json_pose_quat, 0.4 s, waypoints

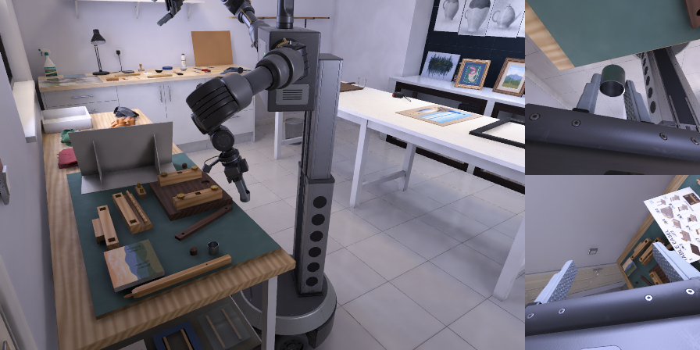R 550 -282 722, 60 62 -50, -1 -63 -78, 110. L 230 336 168, -33 3 -94, -10 -99 0, 34. Base. Camera 296 1377 736, -11 -89 -43, -99 12 1
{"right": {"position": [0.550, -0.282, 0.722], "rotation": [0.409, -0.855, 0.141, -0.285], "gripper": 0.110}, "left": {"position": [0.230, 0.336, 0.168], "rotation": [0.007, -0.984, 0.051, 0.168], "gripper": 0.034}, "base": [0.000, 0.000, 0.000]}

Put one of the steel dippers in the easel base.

{"right": {"position": [0.550, -0.283, 0.721]}, "left": {"position": [0.296, 0.177, 0.191], "rotation": [0.027, -0.973, 0.157, 0.167], "gripper": 0.025}}
